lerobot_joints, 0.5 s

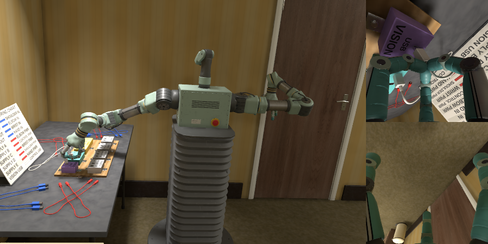R joints 97 100 -68 128 -134 150 150, 232 -474 274, 0 0 -100, 100 0 0, 142, tips 0 -82 147, 71 41 147, -71 41 147. L joints 38 54 128 111 9 -125 -146, -113 714 84, 2 52 -86, -91 37 20, 2, tips 0 8 133, 8 -5 128, -6 -7 134. Torso joints 311. Base. Camera -1567 279 719, 96 -11 -27, -9 -99 7
{"right_j1.pos": 96.9, "right_j2.pos": 100.2, "right_j3.pos": -67.6, "right_j4.pos": 128.2, "right_j5.pos": -133.5, "right_j6.pos": 149.8, "right_j7.pos": 149.8, "right_grip.pos": 100, "right_thumb_x.pos": 0.0, "right_thumb_y.pos": -81.8, "right_thumb_z.pos": 146.7, "right_index_x.pos": 70.7, "right_index_y.pos": 40.8, "right_index_z.pos": 146.7, "right_middle_x.pos": -70.7, "right_middle_y.pos": 40.8, "right_middle_z.pos": 146.7, "left_j1.pos": 38.4, "left_j2.pos": 54.4, "left_j3.pos": 128.2, "left_j4.pos": 111.2, "left_j5.pos": 9.1, "left_j6.pos": -125.3, "left_j7.pos": -145.7, "left_grip.pos": 1, "left_thumb_x.pos": 0.0, "left_thumb_y.pos": 8.4, "left_thumb_z.pos": 133.4, "left_index_x.pos": 8.3, "left_index_y.pos": -4.6, "left_index_z.pos": 128.1, "left_middle_x.pos": -6.4, "left_middle_y.pos": -6.6, "left_middle_z.pos": 134.0, "t1.pos": 310.7, "forward.pos": 0.0, "left.pos": 0.0, "turn_left.pos": 0.0}

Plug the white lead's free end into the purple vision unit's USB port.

{"right_j1.pos": 96.9, "right_j2.pos": 100.2, "right_j3.pos": -67.4, "right_j4.pos": 128.3, "right_j5.pos": -133.6, "right_j6.pos": 150.0, "right_j7.pos": 149.8, "right_grip.pos": 100, "right_thumb_x.pos": 0.0, "right_thumb_y.pos": -81.8, "right_thumb_z.pos": 146.7, "right_index_x.pos": 70.7, "right_index_y.pos": 40.8, "right_index_z.pos": 146.8, "right_middle_x.pos": -70.7, "right_middle_y.pos": 40.8, "right_middle_z.pos": 146.8, "left_j1.pos": 36.5, "left_j2.pos": 57.5, "left_j3.pos": 125.0, "left_j4.pos": 101.2, "left_j5.pos": -2.8, "left_j6.pos": -129.3, "left_j7.pos": -137.7, "left_grip.pos": 0, "left_thumb_x.pos": 0.0, "left_thumb_y.pos": 0.1, "left_thumb_z.pos": 127.8, "left_index_x.pos": 7.7, "left_index_y.pos": -4.5, "left_index_z.pos": 127.5, "left_middle_x.pos": 4.3, "left_middle_y.pos": 2.2, "left_middle_z.pos": 125.3, "t1.pos": 310.5, "forward.pos": 0.0, "left.pos": 0.0, "turn_left.pos": 0.0}
